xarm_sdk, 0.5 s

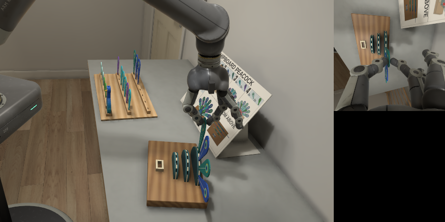R 681 168 233, 13 4 -99, 96 25 13, 5, tips 0 -16 175, 30 95 176, 0 12 178, -30 95 176. Base. Camera 672 -567 694, -12 84 -53, 97 21 11
arm.set_servo_cartesian([681.0, 167.8, 233.0, 172.4, -0.2, 104.5])
arm.set_gripper_position(26)
arm.move_thumb(0.0, -16.2, 175.3)
arm.move_index(30.3, 95.0, 176.0)
arm.move_middle(0.0, 11.8, 178.1)
arm.move_ring(-30.3, 94.8, 175.9)
base.move(0.0, 0.0, 0.0)

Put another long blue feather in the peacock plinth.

arm.set_servo_cartesian([658.5, 200.4, 262.4, 172.5, 0.0, 104.8])
arm.set_gripper_position(81)
arm.move_thumb(0.0, -20.2, 175.4)
arm.move_index(30.3, 123.7, 158.0)
arm.move_middle(0.0, 17.7, 178.1)
arm.move_ring(-30.3, 123.2, 158.2)
